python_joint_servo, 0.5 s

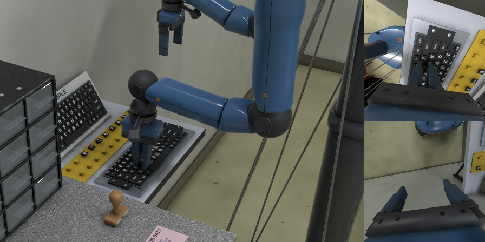R joints 6 14 97 0 -111 -6, 510 -260 146, 0 0 -100, 0 100 0, 94. L joints -1 -12 106 0 -95 -86, 363 211 38, 0 0 -100, 100 6 0, 16. Torso joints 831. Base. Camera -233 1360 952, 33 -79 -52, -91 -42 5
right.servo_j([0.102, 0.243, 1.690, 0.000, -1.933, -0.102])
right.gripper.move(0.094)
left.servo_j([-0.018, -0.204, 1.858, -0.001, -1.651, -1.496])
left.gripper.move(0.016)
torso.move(0.831)
base.move(0.000, 0.000, 0.000)

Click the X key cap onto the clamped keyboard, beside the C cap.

right.servo_j([0.102, 0.242, 1.691, 0.000, -1.933, -0.102])
left.servo_j([-0.025, -0.219, 1.864, -0.001, -1.641, -1.537])
left.gripper.move(0.014)
